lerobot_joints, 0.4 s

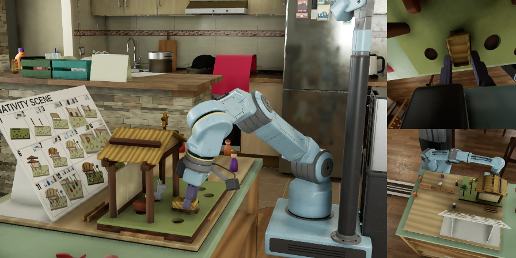R joints -58 53 43 47 -82 108 54, 304 626 63, 25 0 -97, 0 -100 0, 32. Torso joints 387. Base. Camera -1 1565 446, 29 -93 -21, -95 -30 0
{"j1.pos": -57.6, "j2.pos": 53.1, "j3.pos": 43.3, "j4.pos": 46.6, "j5.pos": -82.1, "j6.pos": 107.6, "j7.pos": 53.5, "grip.pos": 45, "t1.pos": 387.1, "forward.pos": 0.0, "left.pos": 0.0, "turn_left.pos": 0.0}

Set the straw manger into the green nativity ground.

{"j1.pos": -57.5, "j2.pos": 53.5, "j3.pos": 43.3, "j4.pos": 46.2, "j5.pos": -81.7, "j6.pos": 108.1, "j7.pos": 52.9, "grip.pos": 31, "t1.pos": 387.2, "forward.pos": 0.0, "left.pos": 0.1, "turn_left.pos": 0.0}
